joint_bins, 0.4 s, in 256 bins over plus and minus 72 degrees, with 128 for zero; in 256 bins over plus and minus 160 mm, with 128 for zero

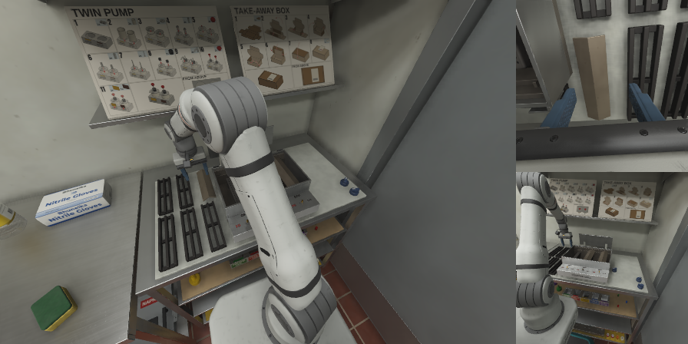R joints -19 27 96 -4 54 20, 596 171 1022, 8 -4 -100, -3 100 -4, 70. Torso joints 505. Base. Camera 1 122 1542, 68 -25 -68, -35 -94 0

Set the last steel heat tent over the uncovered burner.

135 144 113 134 133 118 161 128 128 128 128
